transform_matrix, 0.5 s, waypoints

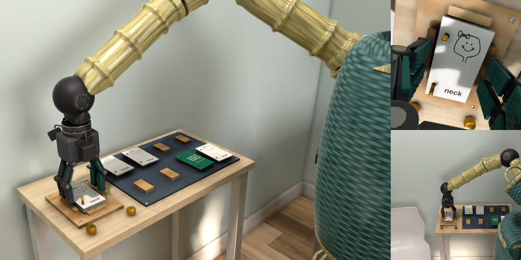R 694 256 39, 1 0 -100, -34 -94 -1, 70. Camera 119 872 551, 38 -83 -40, -90 -43 3
matrix: 0.940 -0.342 0.005 0.694 -0.342 -0.940 0.004 0.256 0.004 -0.006 -1.000 0.039; gripper: 0.070

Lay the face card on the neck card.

matrix: 0.940 -0.342 0.006 0.693 -0.342 -0.940 0.004 0.218 0.004 -0.006 -1.000 0.072
